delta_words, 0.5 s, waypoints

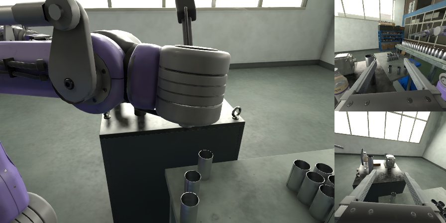R 46 134 446, 9 20 98, 100 -4 -8, 80. L -352 188 811, 96 7 -28, -27 -12 -96, 80. Camera 503, 0 49 87, 100 -1 0

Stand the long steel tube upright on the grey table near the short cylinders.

R left 35 down 42 away 185 tipnear 25 ccw 5 tipleft 2 L away 1
